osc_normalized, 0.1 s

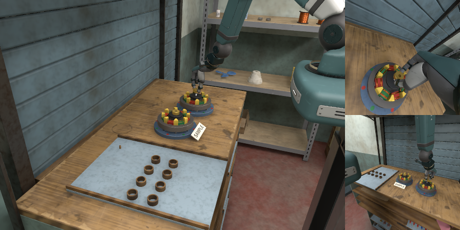R 505 -317 104, 6 7 -100, 72 -70 0, 12, tips 15 28 124, 15 65 125, 6 44 63. Base. Camera 270 846 571, 25 -85 -46, -95 -30 3

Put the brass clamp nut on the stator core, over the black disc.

[0.000, 0.000, -0.011, 0.000, 0.000, 0.000, 1.00, 0.000, 0.000, 0.000, 0.000, 0.000, 0.000, 0.000, 0.000, 0.000, 0.000, 0.000, 0.000]
